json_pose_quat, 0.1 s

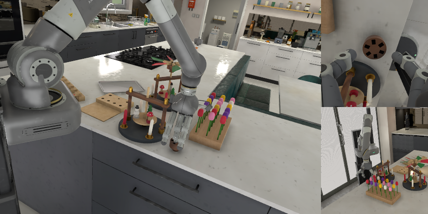R 544 -121 88, -3 -2 -100, -80 -60 3, 74, tips 0 -50 176, 30 124 157, 0 47 178, -30 124 157. Base. Camera -23 -698 569, 56 71 -43, 82 -56 14
{"arm": {"position": [0.544, -0.121, 0.088], "rotation": [0.016, 0.895, -0.446, -0.007], "gripper": 0.074, "thumb": [0.000, -0.050, 0.176], "index": [0.030, 0.124, 0.157], "middle": [0.000, 0.047, 0.178], "ring": [-0.030, 0.124, 0.157]}, "base": [0.000, 0.000, 0.000]}

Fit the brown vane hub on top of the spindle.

{"arm": {"position": [0.544, -0.121, 0.084], "rotation": [0.016, 0.895, -0.446, -0.006]}}
